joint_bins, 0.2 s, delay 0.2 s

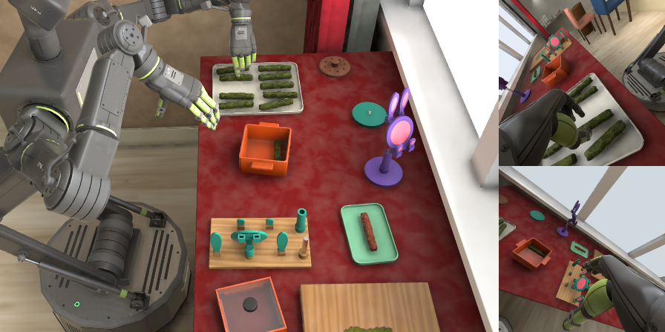R joints 125 46 -74 122 -84 104 -102, 364 -149 321, 0 0 -100, 100 -3 0, 96, tips 15 -12 123, 21 106 124, 4 106 125, -13 107 122, -28 104 102. L joints 35 60 -19 95 100 -94 -61, 423 340 51, 1 1 -100, -12 99 1, 13, tips 15 -27 124, 15 -67 125, 6 -43 74, -9 -40 66, -21 -39 59. Torso joints 316. Base. Camera 565 -978 1142, -5 65 -76, 100 8 0

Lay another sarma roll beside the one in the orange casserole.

133 140 126 132 133 127 121 255 128 128 128 128 128 128 128 128 128 128 128 128 128 128 128 127 126 127 136 128 130 136 35 128 128 128 128 128 128 128 128 128 128 128 128 128 128 128 127 133 138 129
